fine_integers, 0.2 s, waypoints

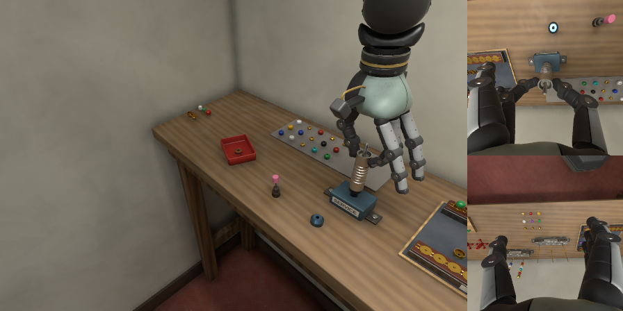R 476 -467 256, 0 0 -100, 0 100 0, 126, tips 0 -75 145, 23 74 147, 0 74 147, -23 74 147. L 629 31 127, -1 -5 -100, 20 98 -5, 19, tips 0 20 145, 23 -84 143, 0 -17 146, -23 -79 145. Base. Camera 220 -122 442, 50 61 -61, 74 -67 -7
47602,-46731,25600,-4,-31397,-31,12610,0,-7531,14509,2303,7365,14673,0,7365,14673,-2303,7365,14673,62912,3093,12714,-3109,-31217,736,1861,0,1956,14470,2303,-8401,14273,0,-1675,14614,-2303,-7935,14475,0,0,0

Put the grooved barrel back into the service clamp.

47644,-46725,25594,-3,-31393,-29,12610,0,-7528,14510,2303,7361,14675,0,7361,14675,-2303,7361,14675,62918,3105,12666,-3084,-31211,734,416,0,1099,14188,2303,-8366,14292,0,-413,14144,-2303,-7999,14436,-10,-5,-4
